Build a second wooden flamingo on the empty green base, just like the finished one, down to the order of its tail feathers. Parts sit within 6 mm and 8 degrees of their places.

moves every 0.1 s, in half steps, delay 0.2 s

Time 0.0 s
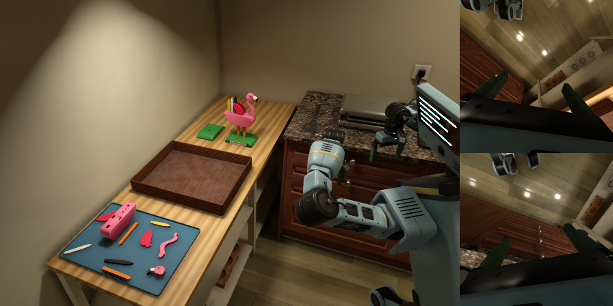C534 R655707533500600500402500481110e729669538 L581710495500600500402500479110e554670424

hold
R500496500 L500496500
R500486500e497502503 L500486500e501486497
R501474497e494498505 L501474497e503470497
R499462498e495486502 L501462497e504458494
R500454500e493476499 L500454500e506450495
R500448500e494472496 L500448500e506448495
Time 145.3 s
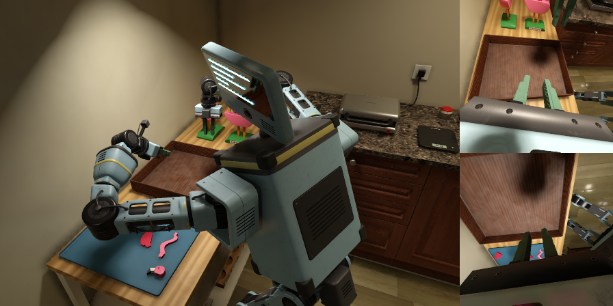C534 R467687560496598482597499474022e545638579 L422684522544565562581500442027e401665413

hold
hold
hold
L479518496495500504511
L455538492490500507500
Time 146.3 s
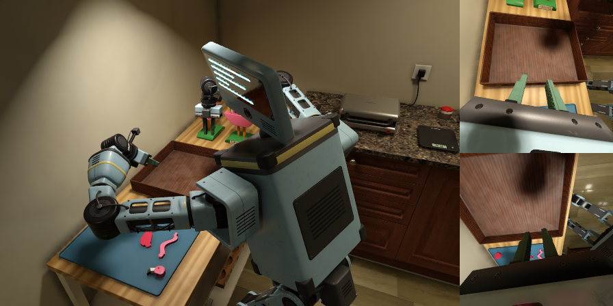C534 R467687560496598482597499474022e545638579 L406697519538576552582499442038e401666415

L400568482470498522500
L400568482469498523500
L403572480467498524500
L409576482468496526500
L415582481468496526500
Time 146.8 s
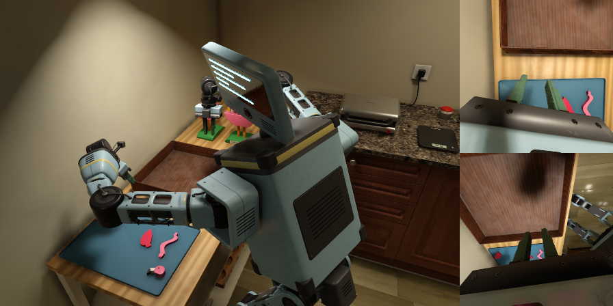C534 R467687560496598482597499474022e545638579 L379715512521593528583498444038e401666426

L432588485469498525500
L451590489473498523500e516522559
L476580495482498515500e514524542
L491560500e509524525
L498534501499500503500
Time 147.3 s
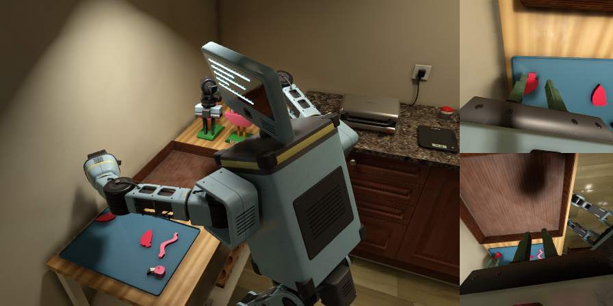C534 R467687560496598482597499474022e545638579 L361738507502600501584499446038e404671443

L500512500
hold
hold
hold
L493518499500498500500
L488538497500496500500
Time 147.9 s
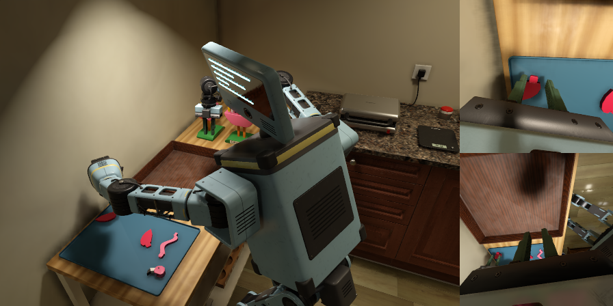C534 R467687560496598482597499474022e545638579 L361744507500600500584500446038e405674446

L492546497
L497538499
L500522500
hold
hold
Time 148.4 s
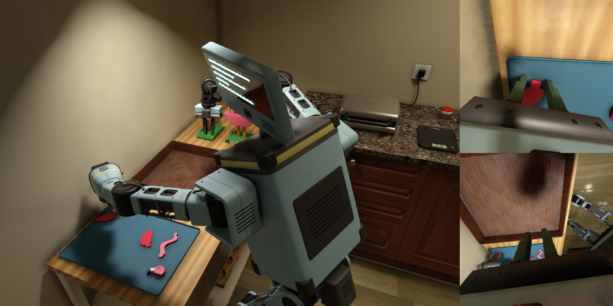C534 R467687560496598482597499474022e545638579 L359753506500600500585500447038e407679449

hold
L500502500500500500462
hold
L500500500
hold
hold
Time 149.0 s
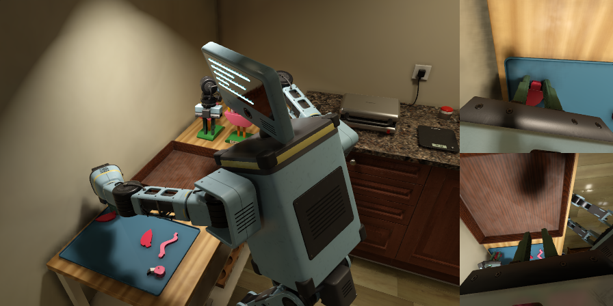C534 R467687560496598482597499474022e545638579 L359753506500600500585500447020e407679449

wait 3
R495498498497492503508 L500478500502506499500
R489494496495484509500 L504456500504516498500
R484490494493476514500 L516440497509536496500
R481486491493470519500 L531436495513554494500e479468444
R478484490492464521500 L544436491517564494500e478468433
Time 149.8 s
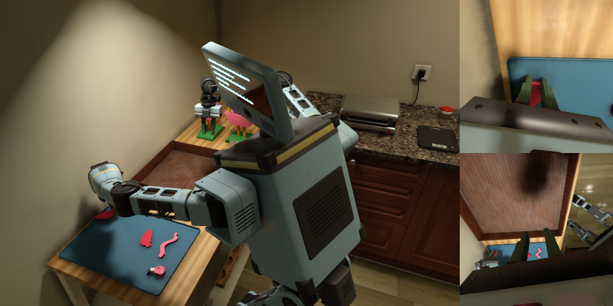C534 R466686560494598480598502480030e544638579 L359749507501600501582500443018e406677447

R476482491492458526500 L555438491517566494500
R475482494493458527500 L562438492518566496500
R477484493493458529500 L566440495521564497500
R479484492494460531500 L568444496522564499500
R479486492497460532500 L569448497522564501500
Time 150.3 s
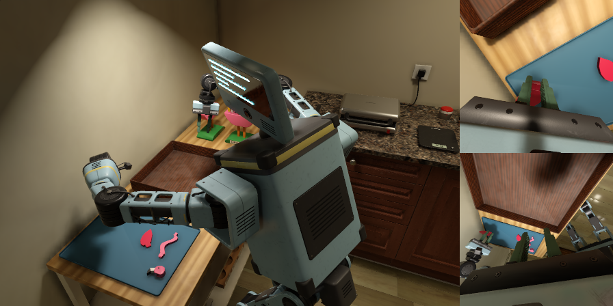C534 R460682557483593469597522513030e544643580 L372732505509599514539509408018e401670430

R479486492497460532500 L569450502525564502500e500488461
R479488492498460534500 L568454504527564506500e500490467
R481492491500462535500 L568458511529564507500e501494473
R482496490500466535500 L568464515530566508500
R484498490501470530500 L566464521532566512500
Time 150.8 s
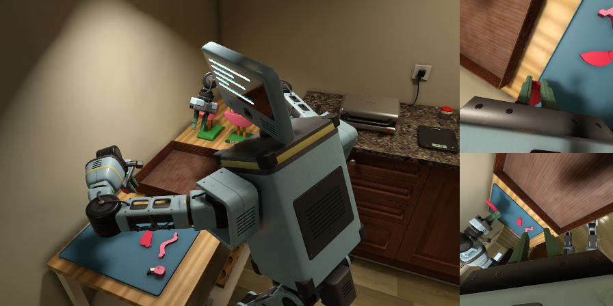C534 R454678555470585456575549545030e544649582 L390718506518594527480531407018e401667417

R487504491503476525500 L564468526533564514500
R488512488501486517500 L560472532535562515500
R490516487501494508500 L561476538538562516500
R494510492 L558480542539562518500
R497502497500500500500 L555482545540560519500e499508522
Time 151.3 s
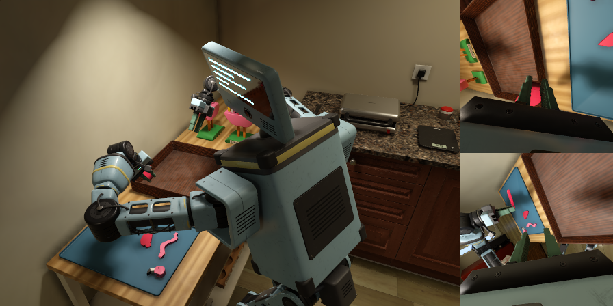C534 R450678552461577449547564560030e545656583 L407709512528587540429547447018e401668415

L553484550540558521500
L554484552542556525500
L554482552543552527500
L557480553544550524500
L559476548542546525500
